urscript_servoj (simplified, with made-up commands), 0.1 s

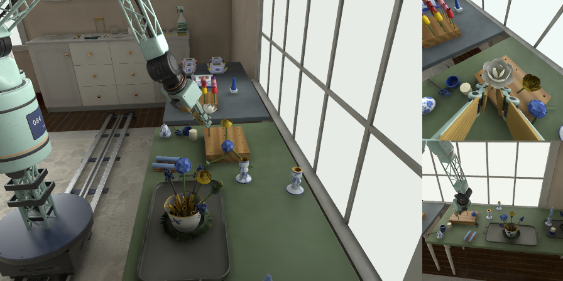R joints 18 52 108 86 31 -143, 872 -92 127, 41 41 -82, 71 -71 0, 20. Torso joints 158. Base. Camera 849 -1296 689, 4 88 -48, 100 -6 -3
servoj([0.3146, 0.9069, 1.8869, 1.5016, 0.5383, -2.5040])
rq_move(226)
set_torso([0.158])
set_base([0.000, 0.000, 0.0000])

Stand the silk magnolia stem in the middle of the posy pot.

servoj([0.3049, 0.9242, 1.8810, 1.5370, 0.5331, -2.5329])
